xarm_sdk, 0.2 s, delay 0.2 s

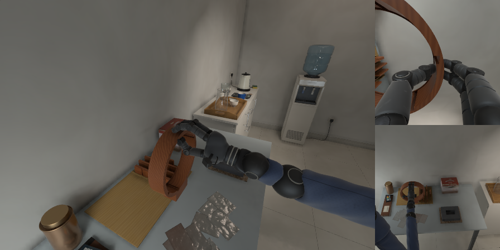R 601 -649 369, 92 -36 14, -14 2 99, 8, tips 0 -14 176, 15 17 177, -15 17 178. Base. Camera 509 -146 657, 11 -89 -45, -99 -12 0
arm.set_servo_cartesian([600.6, -648.8, 368.8, 82.2, -2.0, 68.7])
arm.set_gripper_position(46)
arm.move_thumb(0.0, -13.7, 175.7)
arm.move_index(15.2, 17.0, 176.9)
arm.move_middle(-15.2, 17.1, 177.5)
base.move(0.0, 0.0, 0.0)

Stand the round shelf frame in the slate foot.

arm.set_servo_cartesian([550.8, -719.9, 370.3, 87.1, -3.5, 68.1])
arm.set_gripper_position(0)
arm.move_thumb(0.0, 2.6, 168.4)
arm.move_index(15.2, 7.8, 173.6)
arm.move_middle(-15.2, 6.9, 173.7)
